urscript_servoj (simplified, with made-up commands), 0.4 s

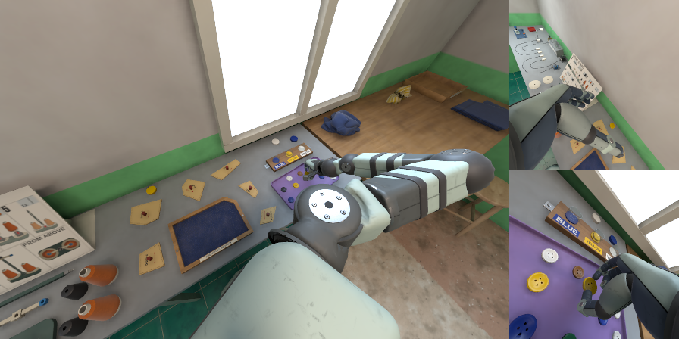R joints 79 126 56 117 12 25 -75, 199 -565 45, 0 1 -100, 74 -67 0, 13, tips 15 21 91, 14 56 92, 5 36 57, -8 34 52. L joints 166 29 70 90 79 -29 53, 466 124 626, 48 -68 -56, -56 -73 40, 81, tips 13 10 103, 18 -89 104, 3 -89 105, -11 -90 102. Torso joints 783. Base. Head -50 54. Camera 97 -57 707, 38 -45 -81, -77 -64 0
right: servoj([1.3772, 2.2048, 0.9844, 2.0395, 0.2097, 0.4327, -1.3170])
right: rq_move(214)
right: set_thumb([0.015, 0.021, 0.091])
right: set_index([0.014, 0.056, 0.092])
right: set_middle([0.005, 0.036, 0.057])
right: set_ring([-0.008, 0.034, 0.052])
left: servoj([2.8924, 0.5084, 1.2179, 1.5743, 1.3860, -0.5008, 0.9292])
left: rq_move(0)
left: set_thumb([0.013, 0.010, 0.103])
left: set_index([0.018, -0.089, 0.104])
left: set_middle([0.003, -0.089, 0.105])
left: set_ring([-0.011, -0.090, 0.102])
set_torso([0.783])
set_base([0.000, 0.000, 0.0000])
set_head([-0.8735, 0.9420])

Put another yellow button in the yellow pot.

right: servoj([1.4102, 1.9718, 1.1354, 1.8211, 0.4036, 0.3743, -1.1647])
right: rq_move(255)
right: set_thumb([0.014, 0.024, 0.089])
right: set_index([0.015, 0.049, 0.090])
right: set_middle([0.005, 0.036, 0.055])
right: set_ring([-0.008, 0.035, 0.049])
set_base([0.000, 0.000, -0.0001])
